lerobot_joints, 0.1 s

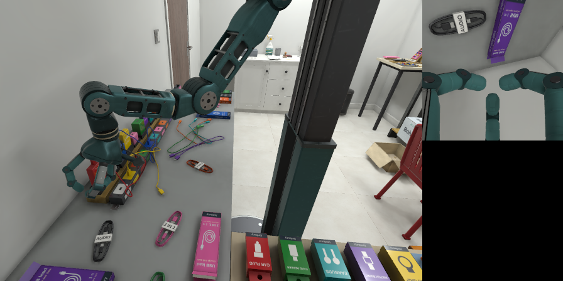R joints -34 34 72 -6 -106 -31, 531 338 172, 33 52 -79, 30 74 61, 20, tips 0 -18 136, 16 9 136, -16 9 137. Torso joints 836. Base. Camera 210 721 580, 3 -85 -53, -100 -4 1
{"j1.pos": -34.2, "j2.pos": 34.0, "j3.pos": 72.3, "j4.pos": -5.8, "j5.pos": -106.0, "j6.pos": -31.3, "grip.pos": 13, "thumb_x.pos": 0.0, "thumb_y.pos": -18.3, "thumb_z.pos": 136.3, "index_x.pos": 15.8, "index_y.pos": 9.1, "index_z.pos": 136.5, "middle_x.pos": -15.8, "middle_y.pos": 9.1, "middle_z.pos": 136.6, "t1.pos": 836.4, "forward.pos": 0.0, "left.pos": 0.0, "turn_left.pos": 0.0}

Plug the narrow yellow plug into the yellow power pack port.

{"j1.pos": -28.4, "j2.pos": 33.0, "j3.pos": 73.5, "j4.pos": -3.9, "j5.pos": -109.3, "j6.pos": -48.5, "grip.pos": 13, "thumb_x.pos": 0.0, "thumb_y.pos": -18.2, "thumb_z.pos": 136.4, "index_x.pos": 15.4, "index_y.pos": 8.7, "index_z.pos": 136.6, "middle_x.pos": -16.1, "middle_y.pos": 9.1, "middle_z.pos": 136.7, "t1.pos": 836.4, "forward.pos": -0.2, "left.pos": 0.0, "turn_left.pos": 0.0}
